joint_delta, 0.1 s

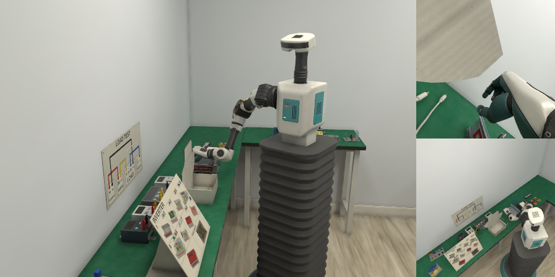R joints -59 50 90 -53 -76 138, 112 -649 110, 12 -74 -67, 36 -59 72, 8, tips 15 30 124, 16 64 125, 6 43 74, -10 40 66, -22 39 60. Torso joints 451. Base. Camera 1685 870 920, -72 -63 -30, -65 76 -1

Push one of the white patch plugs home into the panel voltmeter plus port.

R495556421466593514499t500500500i499500500m500501500r500500499l501500499 B500500500
